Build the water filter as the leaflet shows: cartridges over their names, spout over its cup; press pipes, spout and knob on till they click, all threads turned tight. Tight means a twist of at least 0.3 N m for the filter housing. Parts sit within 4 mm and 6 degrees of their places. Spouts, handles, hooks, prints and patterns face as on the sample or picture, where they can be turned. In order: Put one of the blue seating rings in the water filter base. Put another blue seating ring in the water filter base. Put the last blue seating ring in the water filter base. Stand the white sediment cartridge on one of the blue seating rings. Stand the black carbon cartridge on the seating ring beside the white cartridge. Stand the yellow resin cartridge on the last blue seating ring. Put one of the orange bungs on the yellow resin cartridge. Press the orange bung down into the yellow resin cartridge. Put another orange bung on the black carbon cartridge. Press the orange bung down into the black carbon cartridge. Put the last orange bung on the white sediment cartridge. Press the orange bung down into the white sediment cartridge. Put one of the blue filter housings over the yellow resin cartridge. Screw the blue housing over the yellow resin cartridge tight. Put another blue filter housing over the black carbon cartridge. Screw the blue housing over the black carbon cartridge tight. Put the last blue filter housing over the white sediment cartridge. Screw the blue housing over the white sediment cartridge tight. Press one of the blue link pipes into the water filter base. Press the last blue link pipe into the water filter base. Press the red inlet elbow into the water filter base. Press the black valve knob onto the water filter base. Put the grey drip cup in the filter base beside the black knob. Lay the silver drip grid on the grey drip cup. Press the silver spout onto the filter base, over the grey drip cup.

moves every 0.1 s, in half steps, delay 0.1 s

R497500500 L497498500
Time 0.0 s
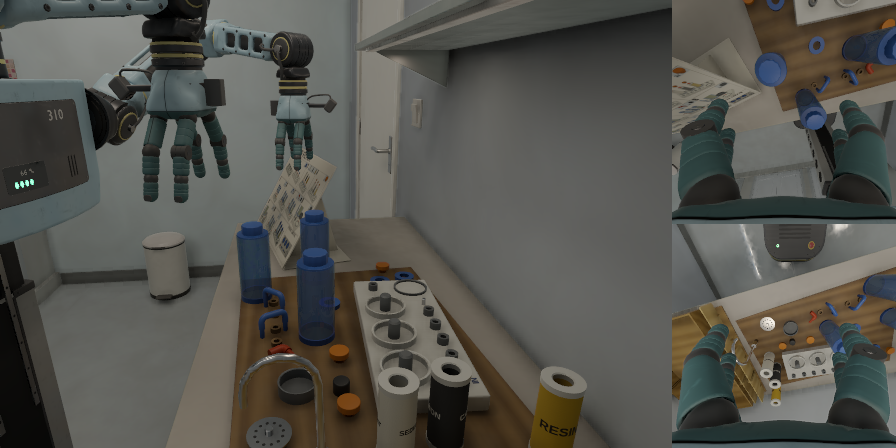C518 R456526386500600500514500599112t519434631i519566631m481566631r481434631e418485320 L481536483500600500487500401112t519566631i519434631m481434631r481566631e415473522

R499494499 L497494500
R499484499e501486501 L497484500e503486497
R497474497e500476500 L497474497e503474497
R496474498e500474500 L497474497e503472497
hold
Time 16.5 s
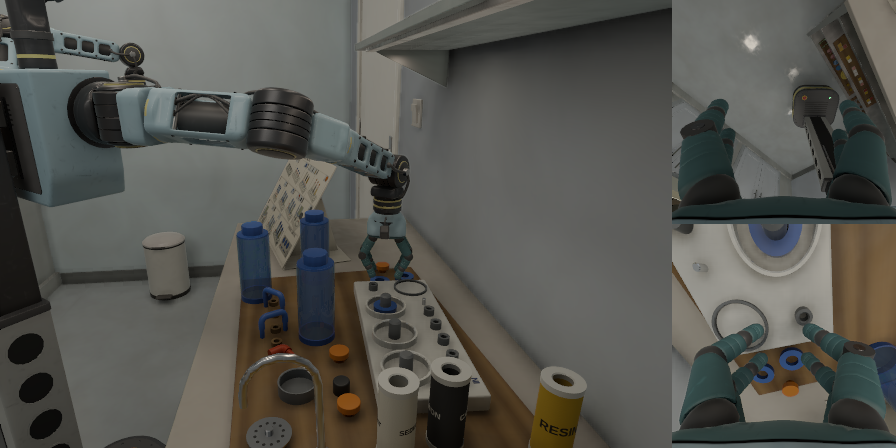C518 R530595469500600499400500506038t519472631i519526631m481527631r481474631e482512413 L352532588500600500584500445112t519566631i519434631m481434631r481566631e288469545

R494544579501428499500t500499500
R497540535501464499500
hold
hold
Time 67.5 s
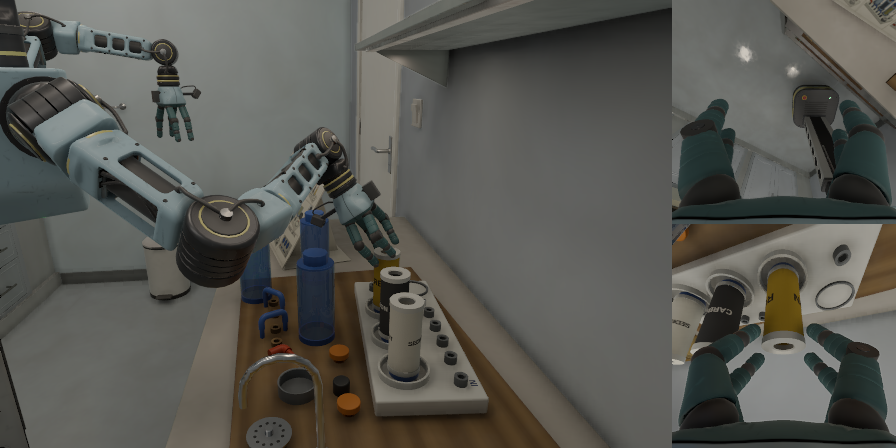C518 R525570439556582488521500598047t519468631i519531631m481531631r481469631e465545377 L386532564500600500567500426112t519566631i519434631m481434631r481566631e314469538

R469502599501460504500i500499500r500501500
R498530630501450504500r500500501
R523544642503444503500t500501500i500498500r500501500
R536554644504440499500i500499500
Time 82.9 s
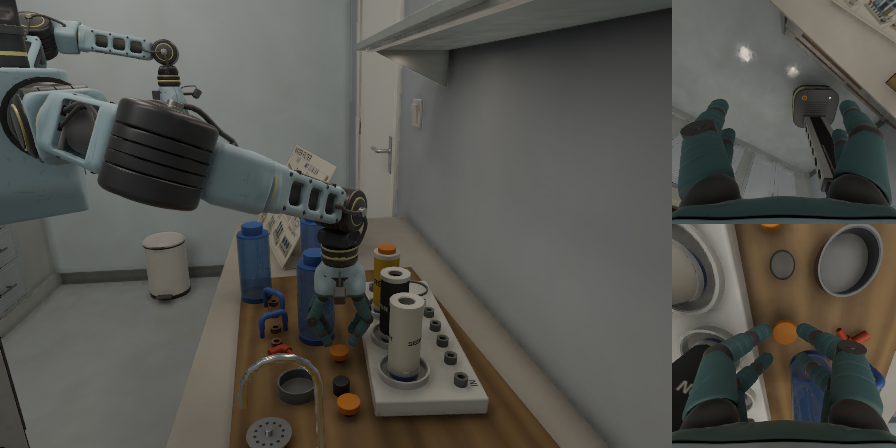C518 R504598408500600501400500499025t519479631i519521631m481521631r481479631e460514352 L386532564500600500567500426112t519566631i519434631m481434631r481566631e314469538

R499500501500500500500
hold
hold
hold
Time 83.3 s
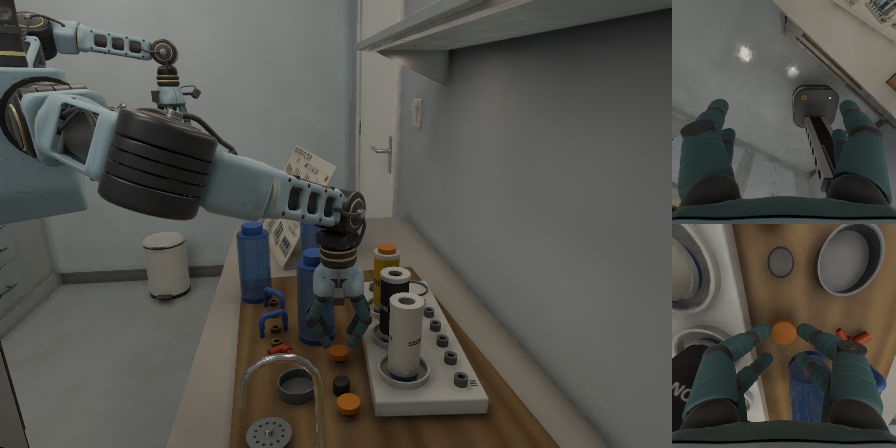C518 R504599408500600500400500499026t519479631i519521631m481521631r481479631e460515352 L386532564500600500567500426112t519566631i519434631m481434631r481566631e314469538

R497514497500498500500
R497530497
R497540497
R499540499
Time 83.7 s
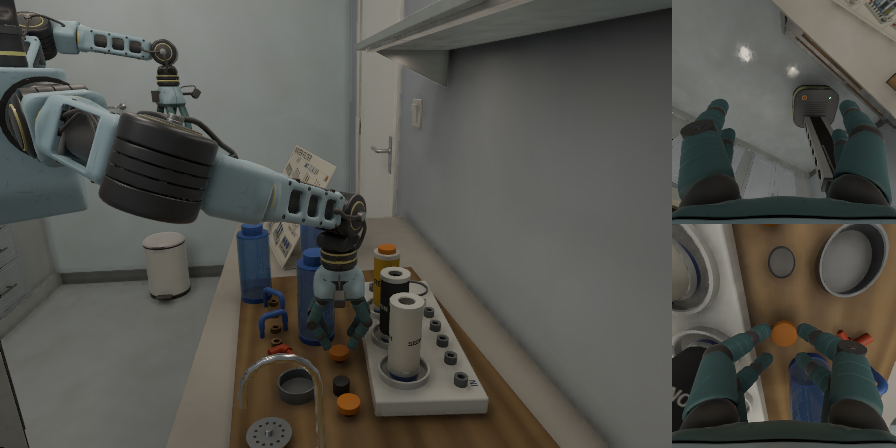C518 R504600408500600500400500498026t519479631i519521631m481521631r481479631e460517352 L386532564500600500567500426112t519566631i519434631m481434631r481566631e314469538

R499528499500500500500
hold
hold
Rt500505500i500494500m500495500r500505500
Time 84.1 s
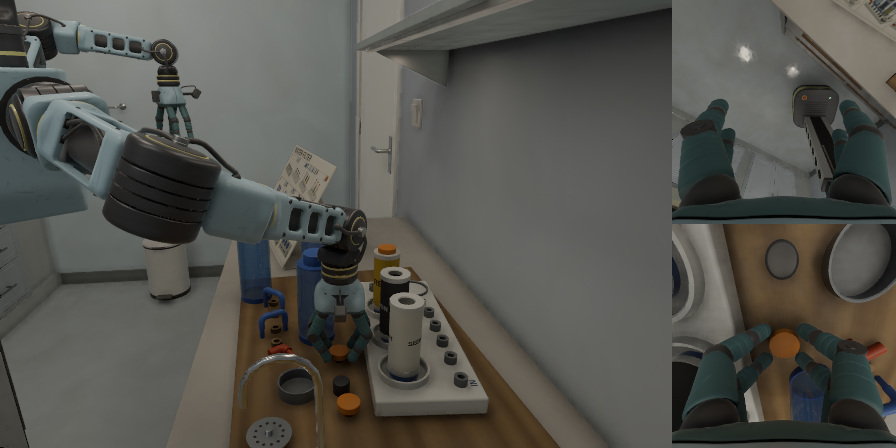C518 R504606408500600500400500498026t519479631i519521631m481521631r481479631e460521353 L386532564500600500567500426112t519566631i519434631m481434631r481566631e314469538

hold
Rt500505500m500495500r500505500
Rt500505500i500494500m500495500r500505500
Rt500505500i500494500m500495500r500505500
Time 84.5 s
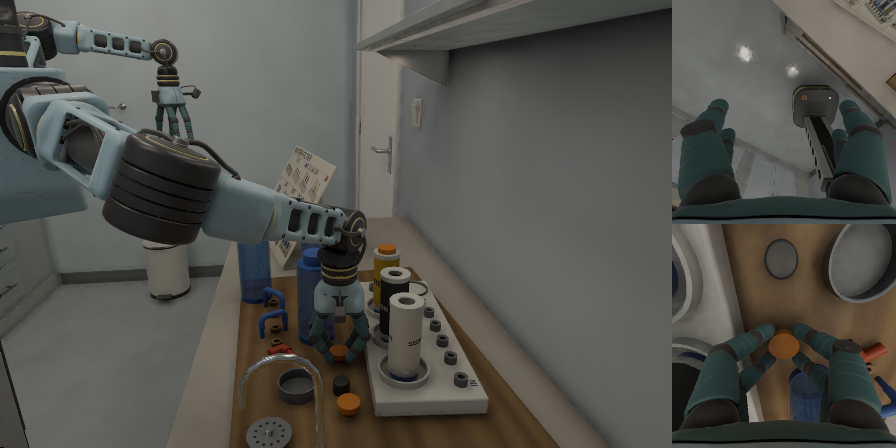C518 R504606408500600500400500498016t519484631i519516631m481517631r481483631e460522353 L386532564500600500567500426112t519566631i519434631m481434631r481566631e314469538

Rt500503500i500499500m500494500r500503500
Rt500503499i500494498m500494498r500506498
Rt500509496i500485493m500486494r500514494
Rt500514493i500477488m500479489r500522489
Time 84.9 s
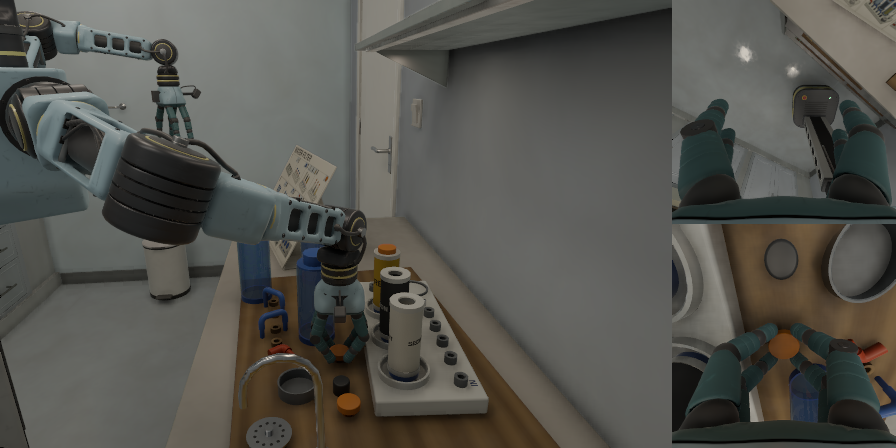C518 R504606408500600500400500498012t519486632i519514632m481514632r481485632e460521353 L386532564500600500567500426112t519566631i519434631m481434631r481566631e314469538

Rt500510495i500485493m500485493r500515493
Rm500488494
Rt499505498
Rm500488494
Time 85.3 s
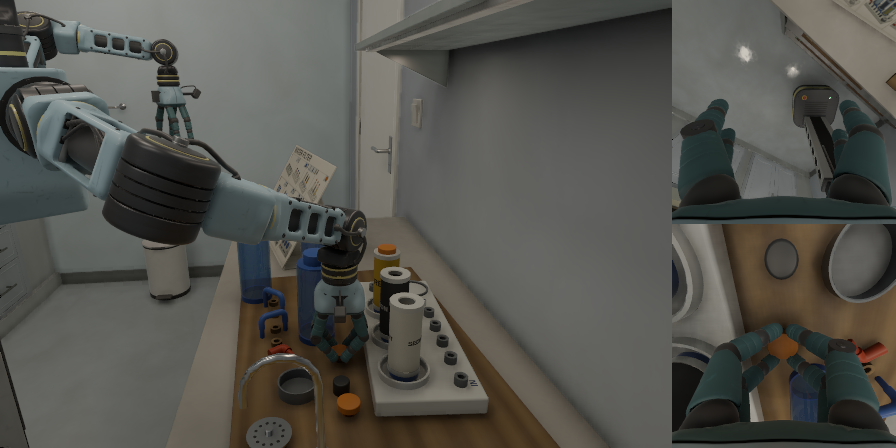C518 R504606408500600500400500498002t520491629i519510630m481511630r481487630e460521353 L386532564500600500567500426112t519566631i519434631m481434631r481566631e314469538

hold
hold
Re497512500
R497500500e490530498
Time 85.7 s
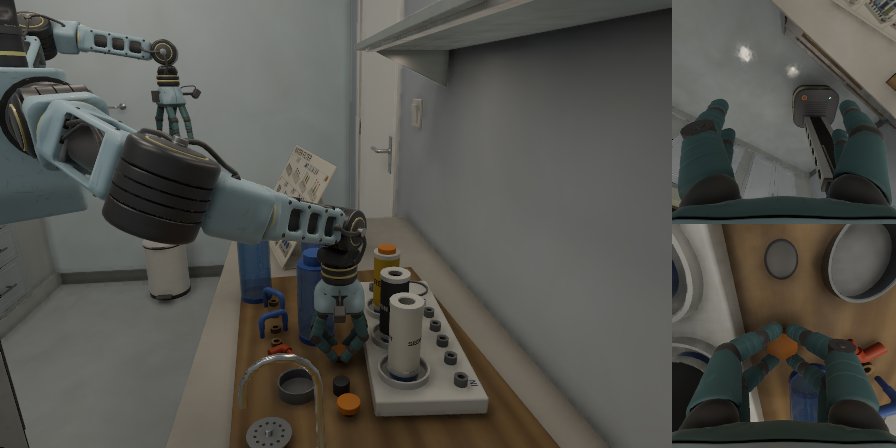C518 R504606408500600500400500498003t520491629i519510630m481510629r481487630e460521353 L386532564500600500567500426112t519566631i519434631m481434631r481566631e314469538

Re480554496
Rt498507497i500486493m500487494r500516493e470574497
Rt498508496i500484492m500485492r500519491e459596503
Rt498509496i500482491m500483491r500521490e451610512
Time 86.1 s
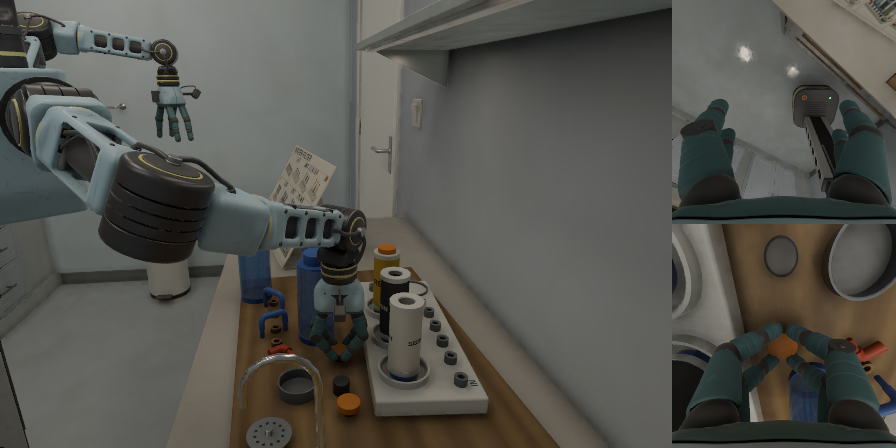C518 R504606409500600500400500498002t520491629i519510630m481510629r481487630e458527352 L386532564500600500567500426112t519566631i519434631m481434631r481566631e314469538

Re447618525
R499502496e446618539
Re446616553
Re451600559
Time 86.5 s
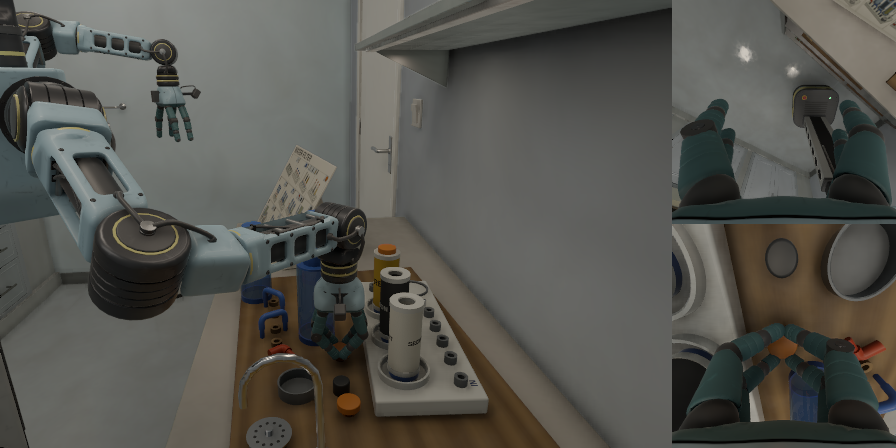C518 R504605408500600501400500498000t520494628i519507629m481509629r481488630e450544354 L386532564500600500567500426112t519566631i519434631m481434631r481566631e314469538

hold
hold
hold
hold
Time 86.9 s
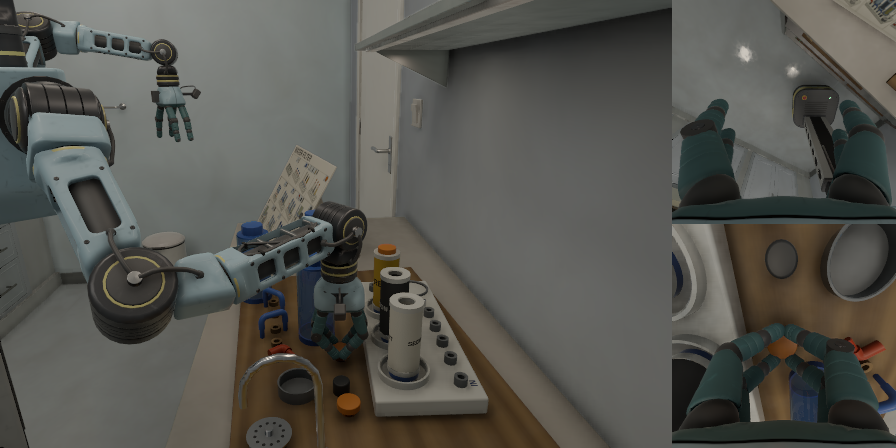C518 R504605408500600500400500498000t520494628i519507629m481509629r481488630e444556361 L386533564500600500567500426112t519566631i519434631m481434631r481566631e314469539

hold
R499474499
R499438496e521470481
R501396486e533436459
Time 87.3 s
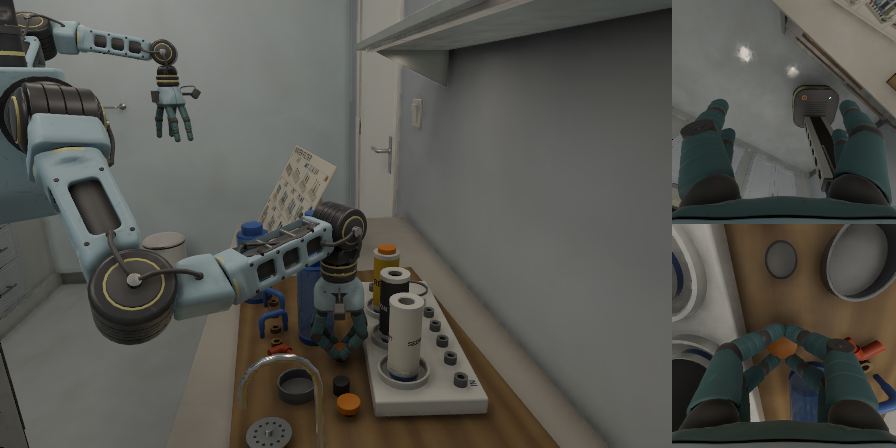C518 R504605408500600500400500498000t520493628i519507629m481509629r481488630e444557362 L386533564500600500567500426112t519566631i519434631m481434631r481566631e314469539

R502368476t498505498i500486493m500486494r500517492e542404445
R508356479t498507497i500484492m500484492r500519491e549384447
R516356488e558368460
R529378511e564366481
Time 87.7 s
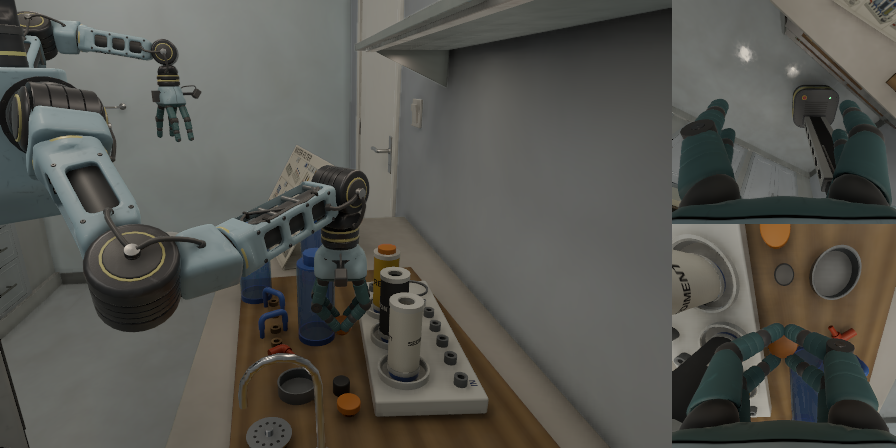C518 R505587405501600500400501498000t520493628i519507629m481509629r481488630e449545354 L386532564500600500567500426112t519566631i519434631m481434631r481566631e314469538

R540402528i500484491
R548422537
R564430534
R592430529
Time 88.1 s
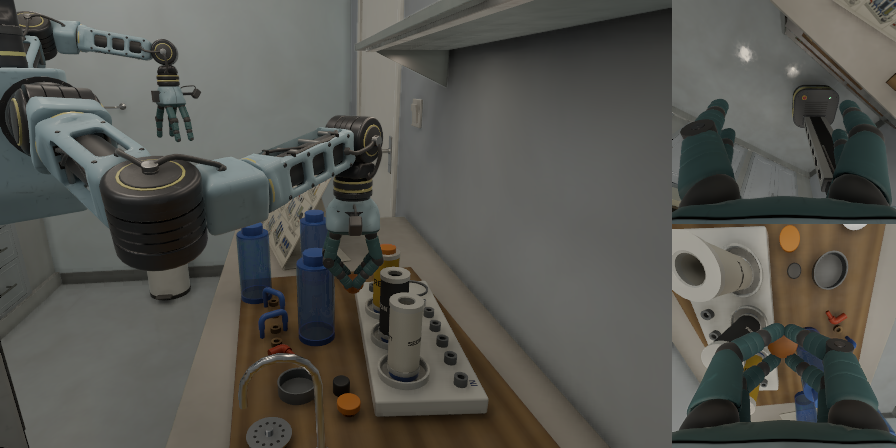C518 R511570409500600500400500498000t520493628i519507629m481509629r481489630e459526353 L386532564500600500567500426112t519566631i519434631m481434631r481566631e314469538

R605440525t498506497i500485492m500485493r500518492e561522604
R584480523e546516585
R552514518t498507496i500484491m500484492r500519491
R521526508
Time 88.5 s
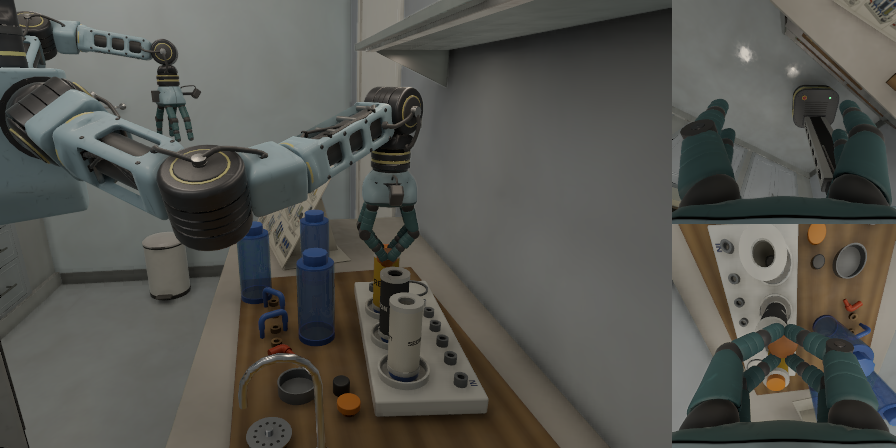C518 R525561412499600500400499499000t520493628i519507629m481509629r481488630e468527366 L386532564500600500567500426112t519566631i519434631m481434631r481566631e314469538

R504518502
Rt498504498i500488494m500488494r500515493
Rt498503499i500491495m500490496r500513495
hold
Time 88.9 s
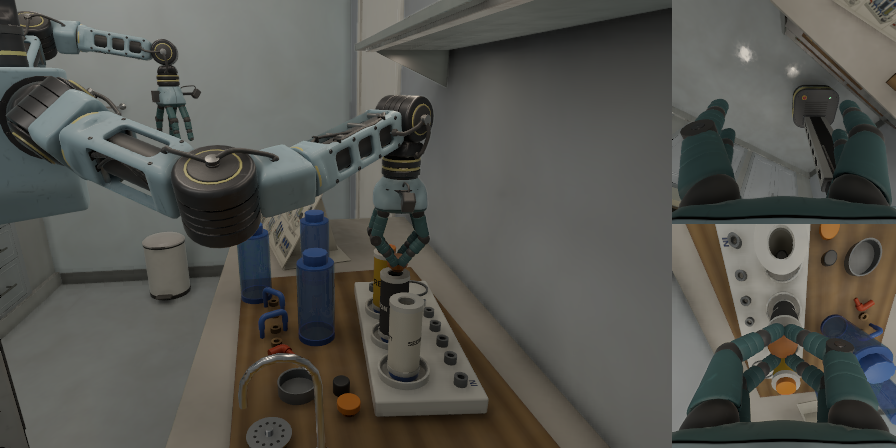C518 R528565413500600500400500498000t520493628i519507629m481509629r481488630e469527368 L386532564500600500567500426112t519566631i519434631m481434631r481566631e314469538

hold
hold
R497498503492500500500
R497498503483500499500
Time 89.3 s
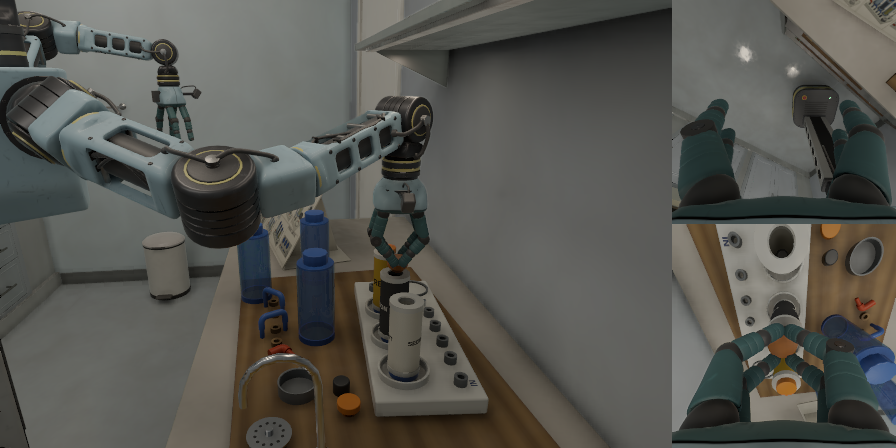C518 R528565414500600500400500498000t520493628i519507629m481509629r481488630e469528368 L386532564500600500567500426112t519566631i519434631m481434631r481566631e314469538

R497500506475500499500e516500535
R497500506470500500500e517492536
R495500507469500499500
R496500504469500499500e516488535
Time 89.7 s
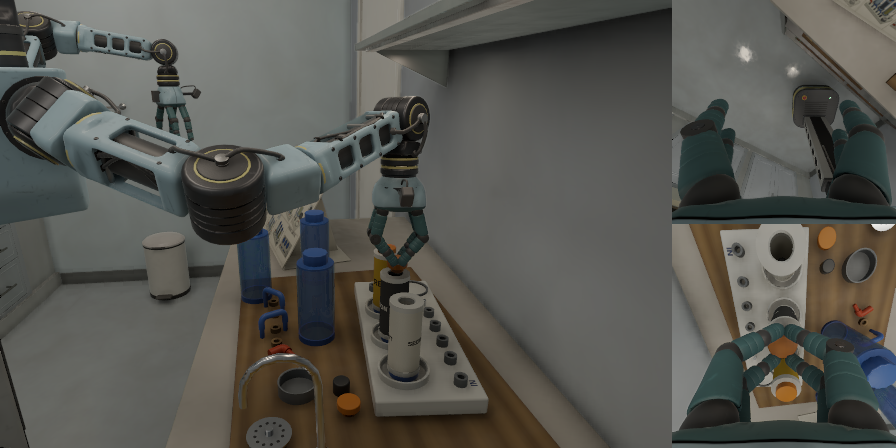C518 R528565414500599489400500498000t520493628i519507629m481509629r481488630e471528372 L386532564500600500567500426112t519566631i519434631m481434631r481566631e314469538

R496500504470500497500e516484532
R496502504472500499500
R497504503479500498500
R496508501486500499500
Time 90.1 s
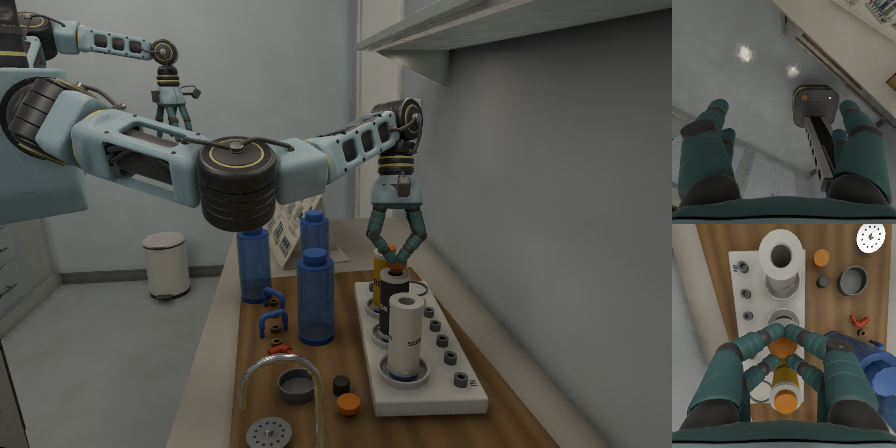C518 R528565415500596473400500498000t520493628i519507629m481509629r481488630e473525377 L386532564500600500567500426112t519566631i519434631m481434631r481566631e314469538

R497512500
R496514498
hold
R497508500i500489495m500489495r500514494
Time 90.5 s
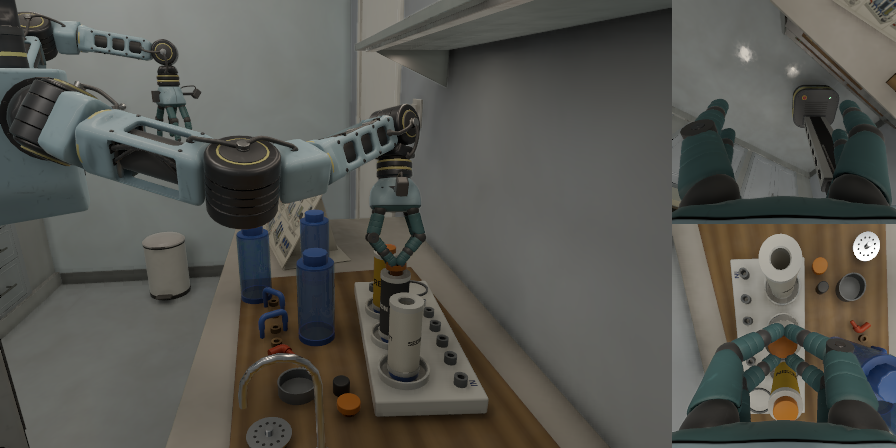C518 R528567415501594467400500498000t520493628i519507629m481509629r481488630e474526379 L386532564500600500567500426112t519566631i519434631m481434631r481566631e314469538

Rt498505497i500487493m500487493r500516492
Rt498506497i500485492m500485492r500518491
Rt498507496i500484491m500484491r500519490
Rm500484492
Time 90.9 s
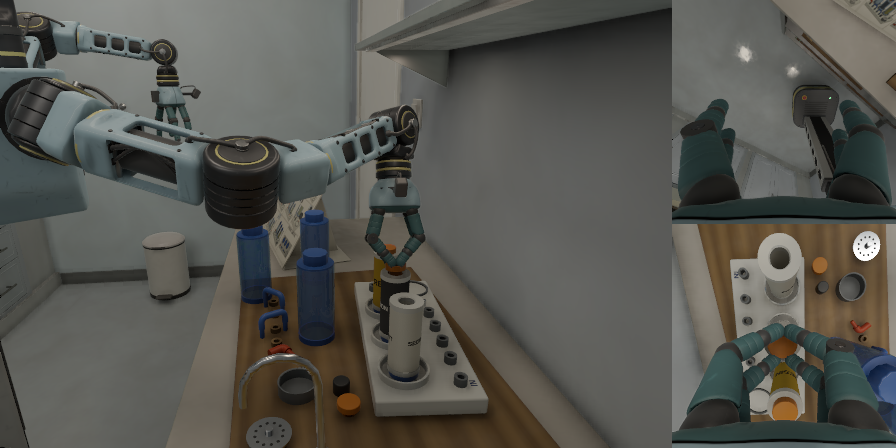C518 R528567415501594466400500498000t520493628i519507629m481509629r481488630e474526380 L386532564500600500567500426112t519566631i519434631m481434631r481566631e314469538

R499504499t499505497i500487493m500486493r500517492
R499498499t499499500i500497498m500496498r500508497
R499496499t499491502i500508501m500507501r500496500
Rt499488503i500512502m500511502r500492501
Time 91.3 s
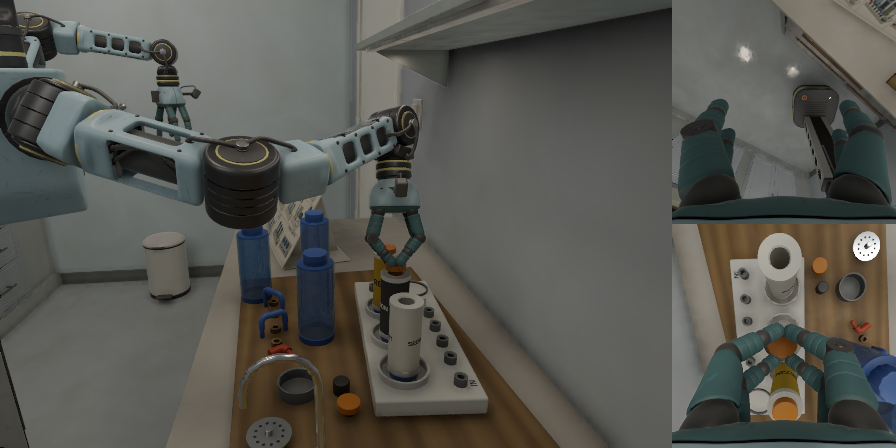C518 R528567415501594466400500498000t520493628i519507629m481509629r481488630e474526380 L386532564500600500567500426112t519566631i519434631m481434631r481566631e314469538

Rt499487503i500513502m500511502r500491501
Rt499491502i500509502
Rt499497501i500504501m500503501r500497501
Rt500501500
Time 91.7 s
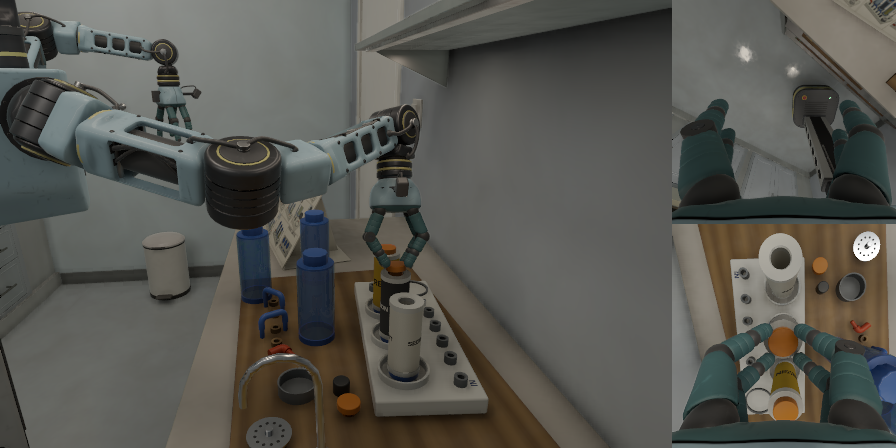C518 R528567415500594467400500498023t519480631i519519631m481519631r481481631e474526379 L386532564500600500567500426112t519566631i519434631m481434631r481566631e314469538

Ri500499499
Ri500499500r500501500
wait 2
R497490500m500499500e503486500
R497484503503500500500t500501500i500499500r500501500
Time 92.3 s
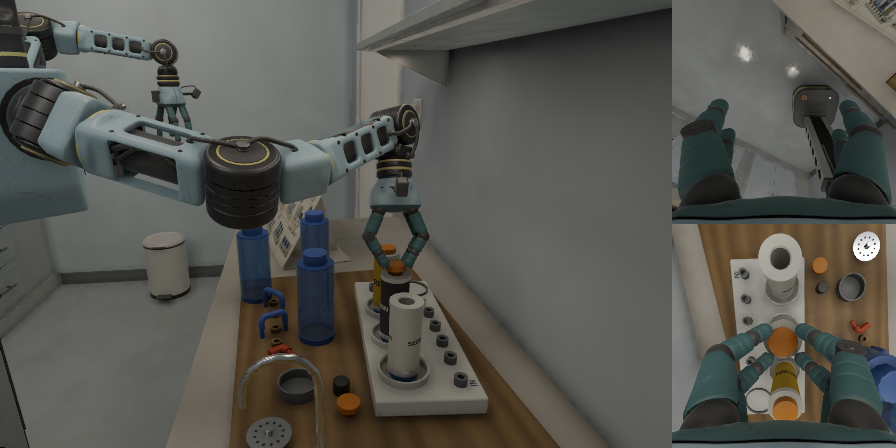C518 R528567415500594467400500498023t519480631i519520631m481520631r481480631e474526379 L386532564500600500567500426112t519566631i519434631m481434631r481566631e314469538

R498482504507500499500t500505499i500493498m500493498r500507498
R498488507511500500500t500505500i500495500m500495500r500505500
R498492507514500501500t500505500i500495500m500495500r500505500
R498494507517500501500t500502499i500497499m500497499r500502499
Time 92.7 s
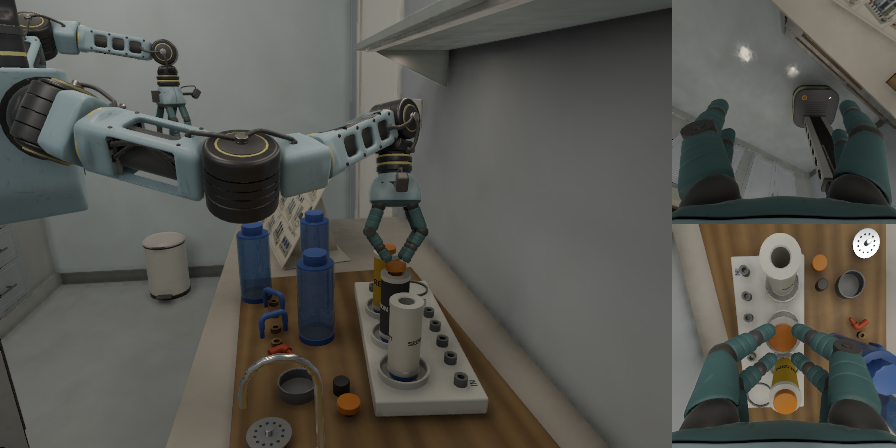C518 R528565416501595470400500498014t519485631i519515631m481515631r481485630e474524378 L386532564500600500567500426112t519566631i519434631m481434631r481566631e314469538

R498496507517500501500t500507497i500489496m500489496r500510496
R500496508517500501500t500505500i500496500m500496500r500504500
R498498510517500501500t500502501r500502501
R498500510516500499500t500501502i500500502m500500502r500500502
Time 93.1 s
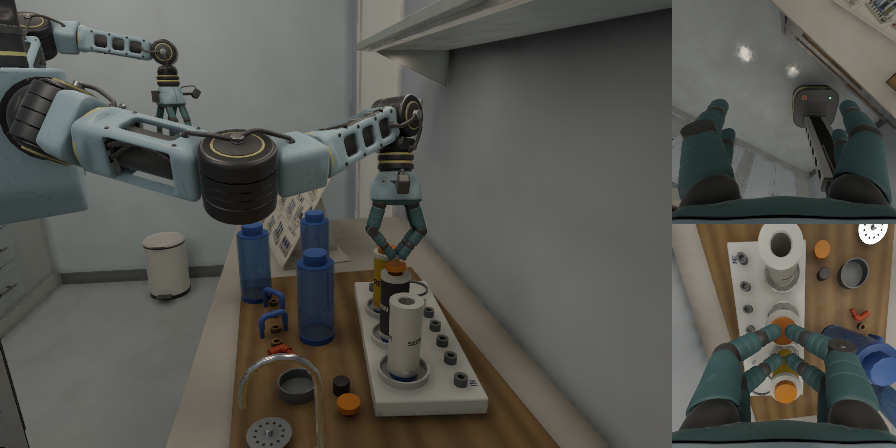C518 R528564417500598479400500498002t519490630i519509629m481509629r481491629e473523377 L386532564500600500567500426112t519566631i519434631m481434631r481566631e314469538

R498510507t500503500i500498501m500498501r500502501
R497520503507500499500t500504501i500496501m500497501r500503501
R497528500t500505500i500496500m500496500r500504500
R497530500i500496500m500496500r500504500
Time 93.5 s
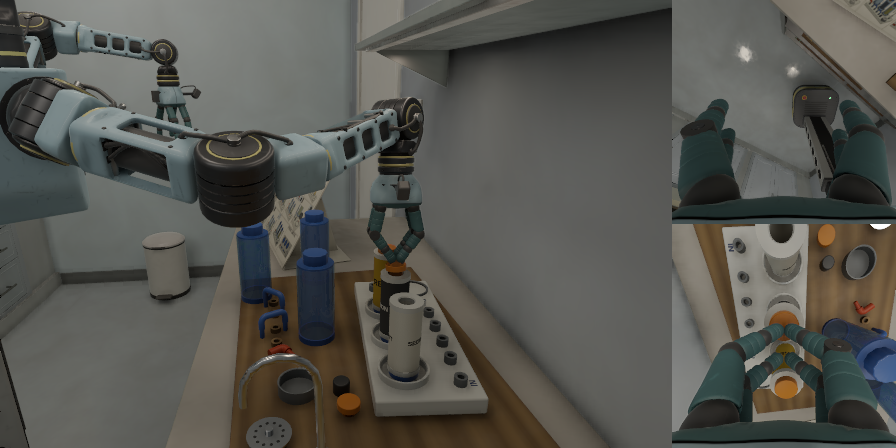C518 R528566419501599485400500498000t519493631i519507631m481508631r481492631e473524375 L386532564500600500567500426112t519566631i519434631m481434631r481566631e314469538

R499532499t500503499i500494498m500494498r500506498
R500524497t500509495i500485493m500485493r500514493
Rt500515492i500478487m500478487r500522487
Ri500478487m500478487
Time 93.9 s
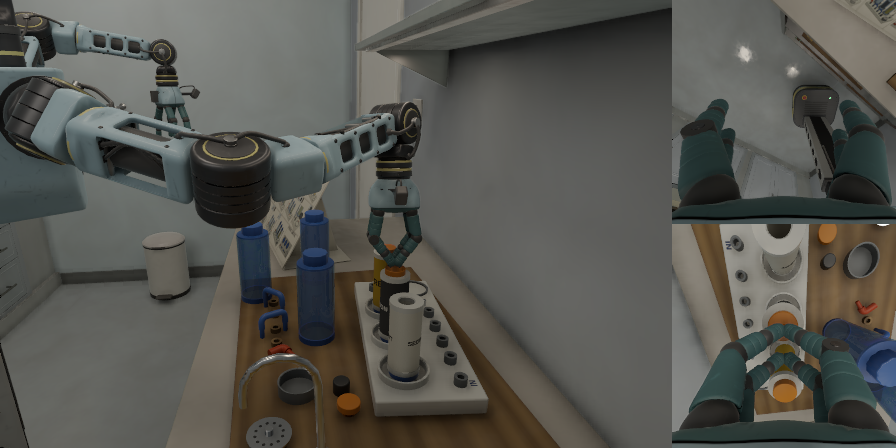C518 R527567419501599485400501498000t519494630i519505630m481505631r481494631e473524375 L385532564500600500567500426112t519566631i519434631m481434631r481566631e314469539

hold
Ri500479488
R496500496501504501500
R486470488503512500500
R456460464506536497500t499512494i500481490m500482489r500519490
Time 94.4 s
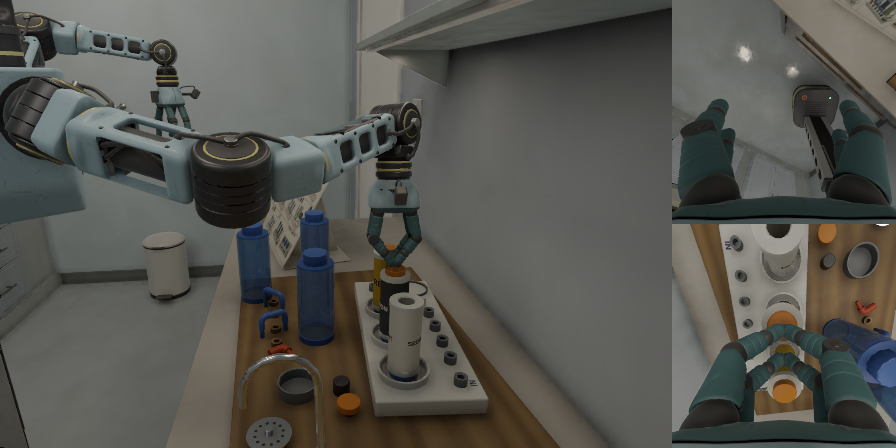C518 R527568419501599485400501498000t519495630i519505630m481505631r481494630e473524375 L386533564500600500567500426112t519566631i519434631m481434631r481566631e314469539

R414468427510568490500t500505497i500491495m500491495r500509495
R388502397512594489500t500494501i500504500m500505500r500496500
R393542378512604489500t500491501i500509501m500509501r500491501
R417576375510606493500t500489501i500511501m500511501r500489501e413368398
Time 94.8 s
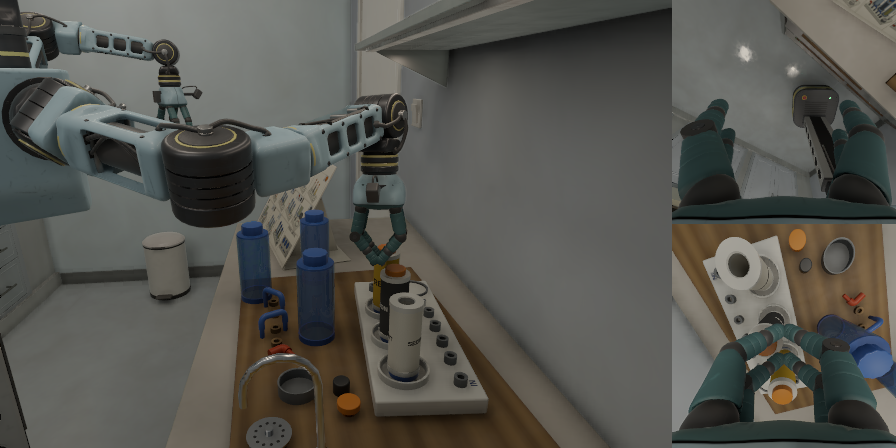C518 R518564411501599489404504527000t519493630i519506630m481506631r481494630e466518359 L387533564500600500567500426112t519566631i519434631m481434631r481566631e314469538

R445604379510604496500e427390436
R468618380511608498500t500493500i500508500m500508500r500492500e446424463
R485620375514616498500e464452479
R497610388511606498500t500496500i500505500m500505500r500496500
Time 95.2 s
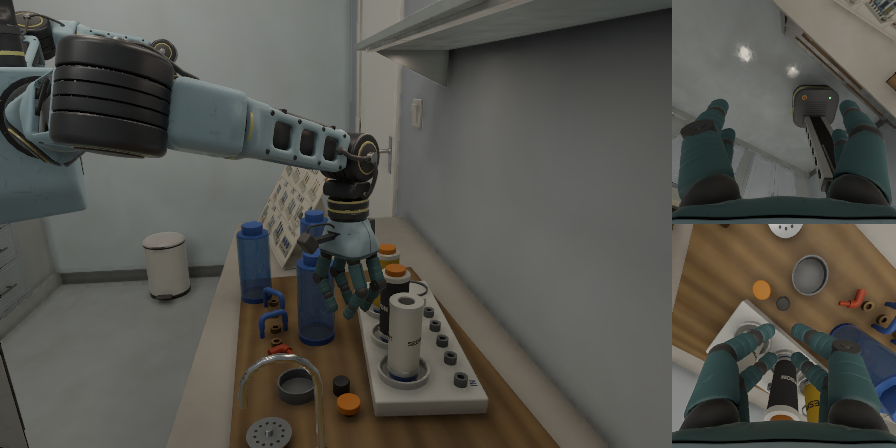C518 R507579392500600494434505575018t519483631i519516631m481516631r481483631e454499346 L386532564500600500567500426112t519566631i519434631m481434631r481566631e314469539

R503600418509580497500
R503580453504548499500m500502500
R502550482r500499500
hold
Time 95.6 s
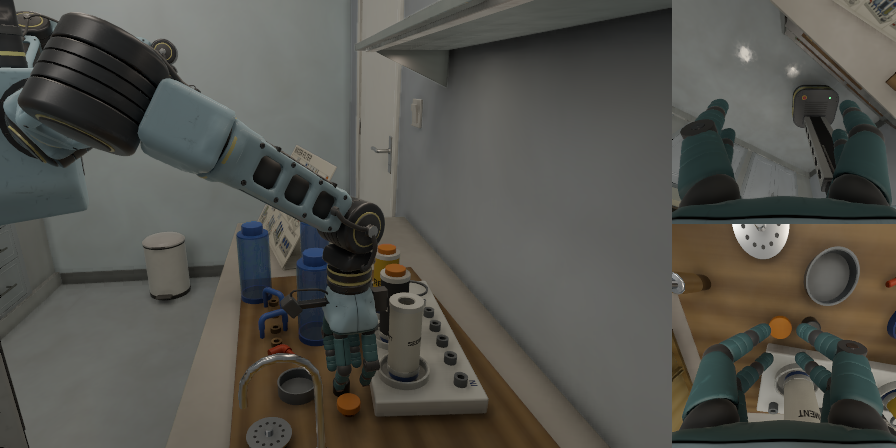C518 R507596377500600500478500597026t519479631i519521631m481521631r481480631e453498345 L386532563500600500567500426112t519566631i519434631m481434631r481566631e314469538

hold
hold
hold
hold
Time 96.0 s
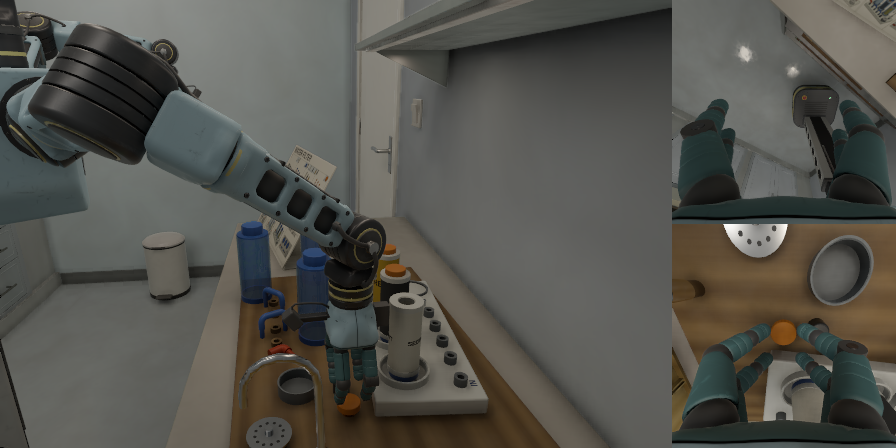C518 R508599377500600500481500598026t519479631i519521631m481521631r481479631e453499346 L386532564500600500567500426112t519566631i519434631m481434631r481566631e314469538

hold
R499498501
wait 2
R497514500
R497530500500502500500
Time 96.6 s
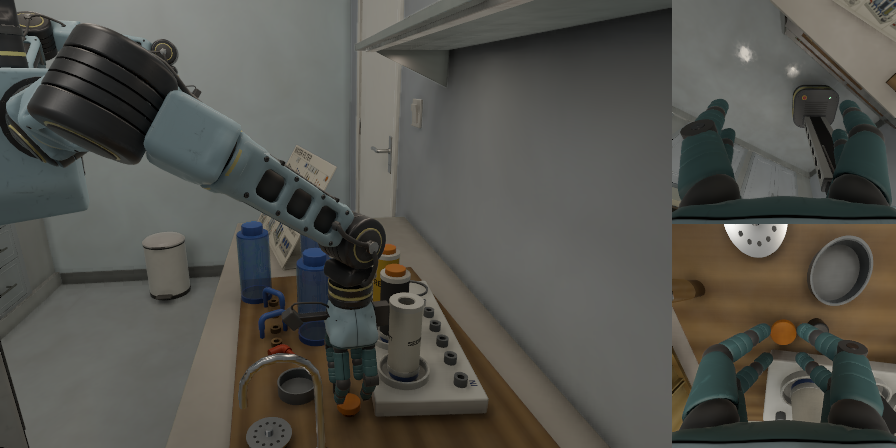C518 R508599377500600500481500598026t519479631i519521631m481521631r481479631e453499346 L386532564500600500567500426112t519566631i519434631m481434631r481566631e314469538

R497540500
R497540500
R497528500
hold
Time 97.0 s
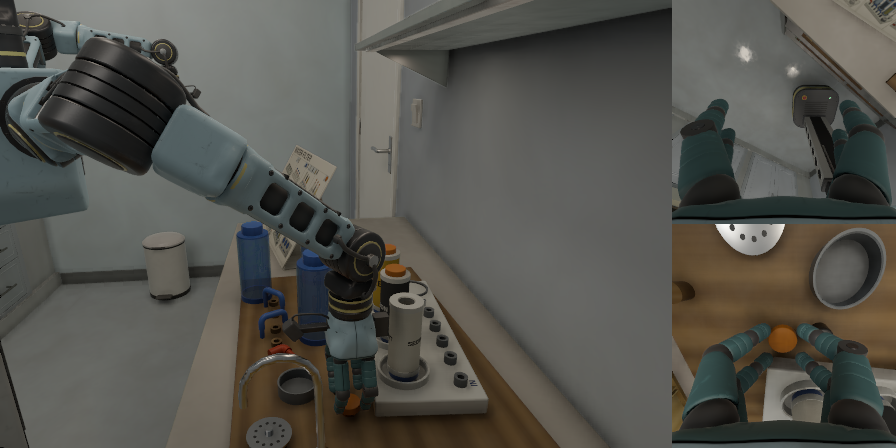C518 R508604377500600500482500598026t519479631i519521631m481521631r481479631e455502346 L386532564500600500567500426112t519566631i519434631m481434631r481566631e314469538

hold
Rt500505500i500495500m500494500r500505500
hold
Rt500505500i500495500r500505500
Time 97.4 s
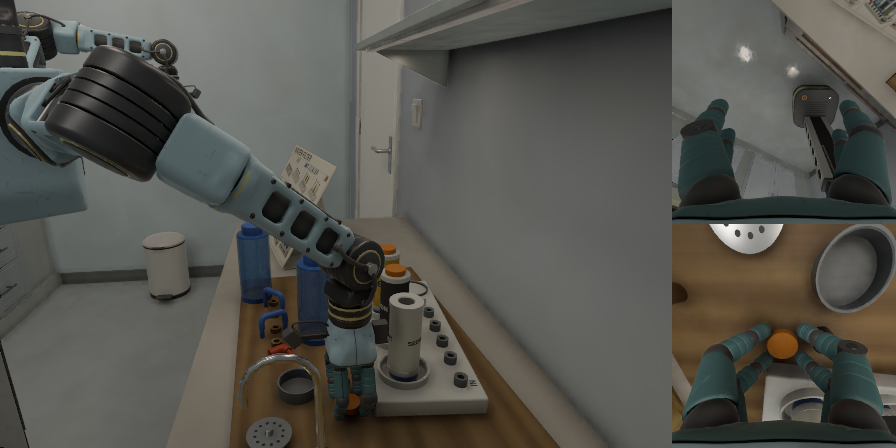C518 R508606377500600500482500598025t519479631i519521631m481521631r481480631e455504347 L386532564500600500567500426112t519566631i519434631m481434631r481566631e314469538

Rt500505500i500495500m500494500r500505500
Rt500505500i500495500m500494500r500505500
Rt500506500i500495500m500494500r500506500
Rt500503499i500496498m500495498r500505498
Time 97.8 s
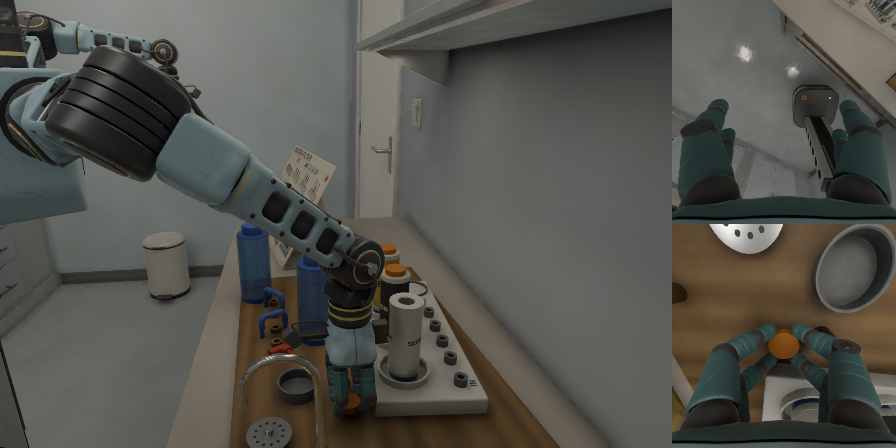C518 R508606377500600500482500598014t519485631i519515631m481514632r481485631e455504347 L386532564500600500567500426112t519566631i519434631m481434631r481566631e314469538

R499500499t500508496i500487494m500487494r500513494
R499500499t500513493i500479490m500479489r500520490
Rt499514493i500478489m500478488r500521489
hold
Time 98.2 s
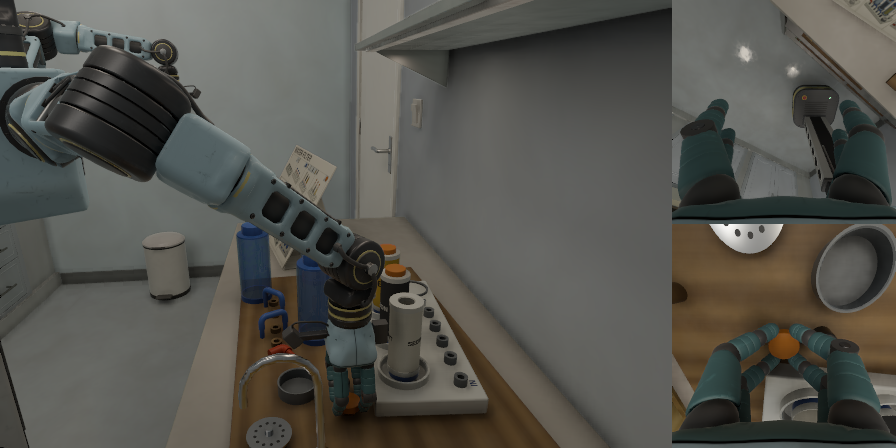C518 R508606377500600500482500598009t519488630i519513630m481512631r481488631e455504347 L386532564500600500567500426112t519566631i519434631m481434631r481566631e314469538

hold
R497466500
R499430501
R501390504
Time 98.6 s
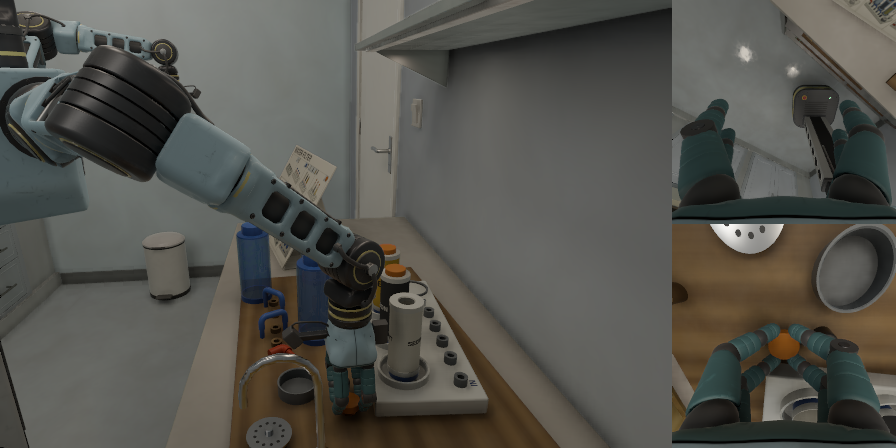C518 R508605377500600500482500598007t519489630i519512630m481511630r481489630e455503347 L386532564500600500567500426112t519566631i519434631m481434631r481566631e314469538

R504368510
R512356519
R523354528
R534360534
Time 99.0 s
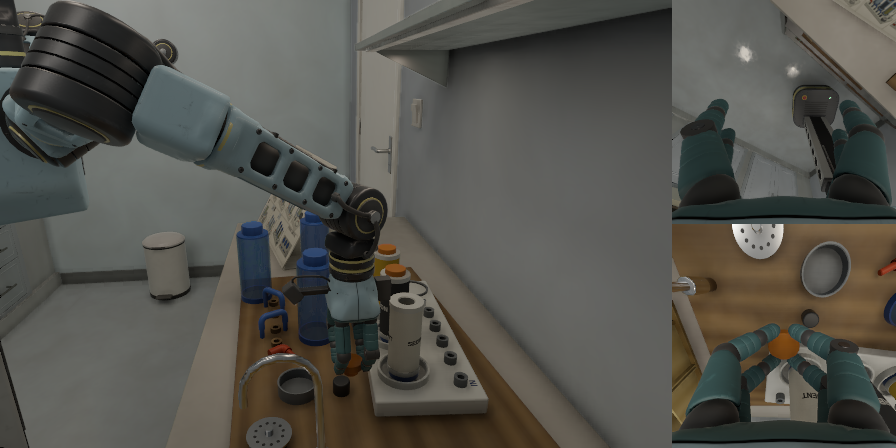C518 R509587378500600500482500598007t519489630i519512630m481511630r481489630e451495344 L386532564500600500567500426112t519566631i519434631m481434631r481566631e314469538

R547370539500500500500
R582390547
R610416551
R596468542
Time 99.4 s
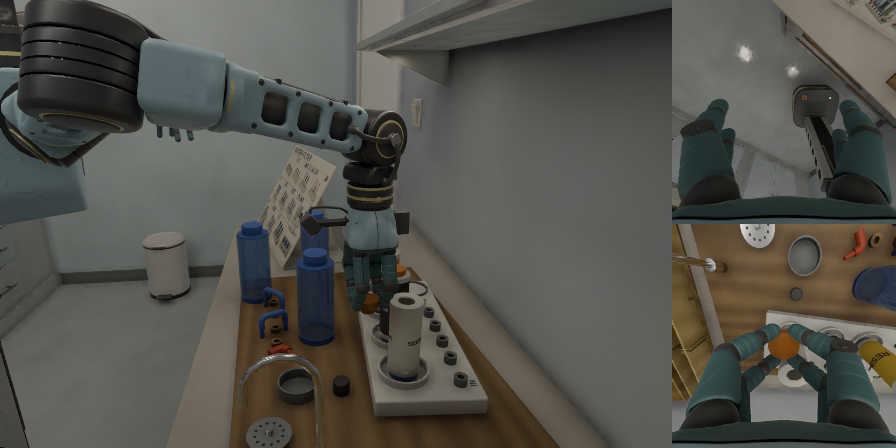C518 R516566384500600499481501598007t519489630i519512630m481511630r481489630e452495345 L386532564500600500567500426112t519566631i519434631m481434631r481566631e314469538

R560516526
R524532514
R504522504
hold
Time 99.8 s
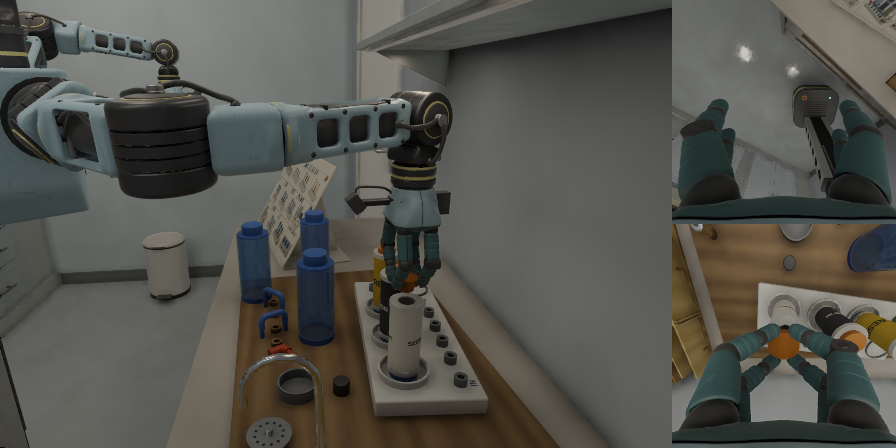C518 R529564389499600500482500598007t519489630i519512630m481511630r481489630e461511353 L387533564500600500567500426112t519566631i519434631m481434631r481566631e314469538

hold
hold
hold
hold
